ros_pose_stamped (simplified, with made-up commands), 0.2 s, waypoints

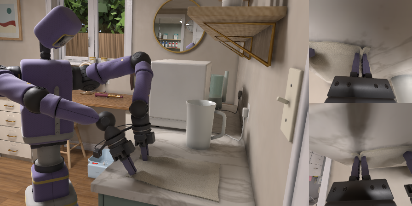R 431 201 898, 39 36 -85, -69 73 0, 5. L 353 290 896, 13 12 -98, -68 73 0, 6. Camera 1111 -112 1280, -85 48 -21, 49 87 4
right_pose: {position: {x: 0.4315, y: 0.2007, z: 0.8983}, orientation: {x: -0.356, y: 0.893, z: 0.101, w: 0.256}}
right_gripper: {position: 0.0047}
left_pose: {position: {x: 0.3532, y: 0.2901, z: 0.8964}, orientation: {x: -0.366, y: 0.926, z: 0.033, w: 0.081}}
left_gripper: {position: 0.0057}

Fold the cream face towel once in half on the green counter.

right_pose: {position: {x: 0.4316, y: 0.2007, z: 0.8975}, orientation: {x: -0.356, y: 0.893, z: 0.101, w: 0.256}}
right_gripper: {position: 0.0061}
left_pose: {position: {x: 0.3546, y: 0.2884, z: 0.8935}, orientation: {x: -0.367, y: 0.926, z: 0.033, w: 0.082}}
left_gripper: {position: 0.0069}
